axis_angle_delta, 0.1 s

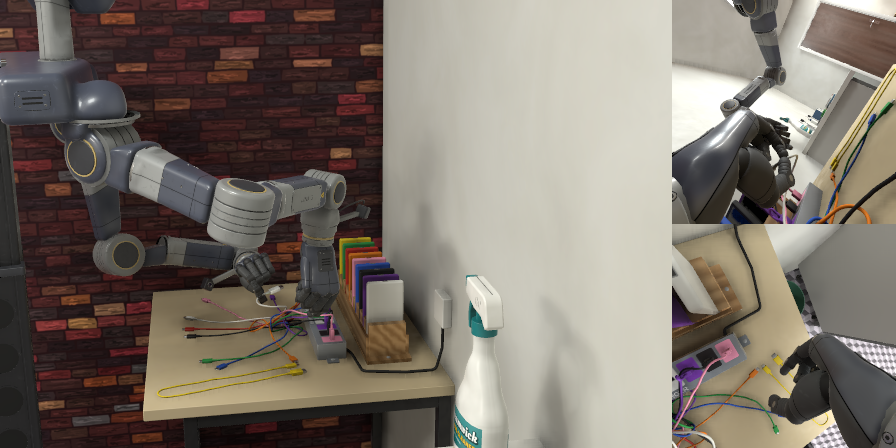R 446 -193 139, -25 59 -76, 14 -76 -64, 18, tips 15 24 124, 15 69 125, 7 44 74, -10 40 66, -21 40 59. L 406 -17 94, 19 -86 -48, 37 51 -77, 0, tips 18 -38 106, 19 -50 108, 7 -45 63, -10 -43 56, -22 -42 51. Base. Camera -71 -1752 739, 34 91 -26, 94 -35 -1

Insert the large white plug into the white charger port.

right position: 0.0 0.0 0.0; gripper: 1.8; thumb: 0.0 -0.1 0.0; index: 0.0 0.1 0.1; middle: 0.0 0.0 0.0; ring: 0.0 0.0 0.0; little: -0.1 0.0 0.0
left position: -0.7 0.2 -0.6; rotation: 0.23 -0.79 -0.56 16.0; gripper: 0.0; thumb: 0.1 -0.8 -0.4; index: 0.2 0.8 -0.6; middle: 0.0 0.0 0.0; ring: 0.0 0.0 0.0; little: 0.0 0.0 0.0
base: 0.0 0.0 0.0
